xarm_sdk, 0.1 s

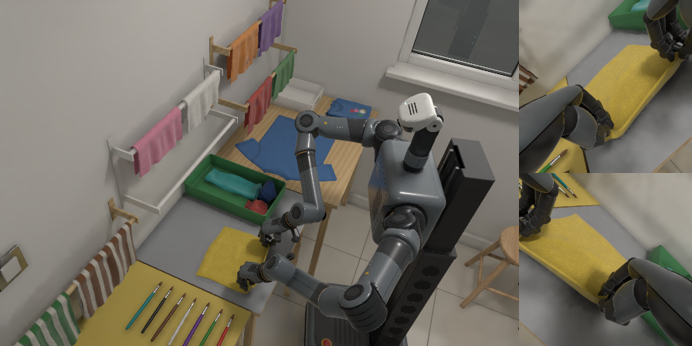R 456 31 39, -3 0 -100, 99 -16 -3, 0, tips 18 44 121, 25 59 124, 6 59 124, -13 54 121. L 503 208 37, -1 0 -100, -90 43 1, 0, tips 16 -49 119, 24 -53 123, 6 -57 124, -13 -52 121. Base. Camera 464 1039 1346, 4 -73 -68, -99 -12 7
right.set_servo_cartesian([456.0, 30.5, 38.5, -178.4, 0.5, 80.9])
right.set_gripper_position(0)
right.move_thumb(18.1, 43.8, 120.7)
right.move_index(24.6, 58.8, 124.3)
right.move_middle(5.6, 59.0, 124.2)
right.move_ring(-13.2, 54.0, 121.0)
left.set_servo_cartesian([503.0, 207.9, 36.6, 179.3, -0.2, -115.5])
left.set_gripper_position(0)
left.move_thumb(16.4, -48.9, 119.1)
left.move_index(24.1, -53.3, 123.0)
left.move_middle(5.6, -56.6, 124.2)
left.move_ring(-13.0, -51.6, 121.3)
base.move(0.0, 0.0, 0.0)

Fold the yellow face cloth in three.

right.set_servo_cartesian([460.4, 29.2, 51.0, -175.6, 0.3, 81.0])
right.move_thumb(21.1, 67.3, 108.5)
right.move_index(23.6, 41.4, 117.1)
right.move_middle(5.6, 49.2, 120.1)
right.move_ring(-13.2, 53.0, 121.1)
left.set_servo_cartesian([508.0, 206.3, 48.6, 175.7, -0.4, -115.4])
left.move_thumb(20.9, -67.9, 108.7)
left.move_index(23.4, -39.5, 116.5)
left.move_middle(5.6, -47.6, 120.2)
left.move_ring(-13.2, -52.1, 121.2)
base.move(0.0, 0.1, 0.0)
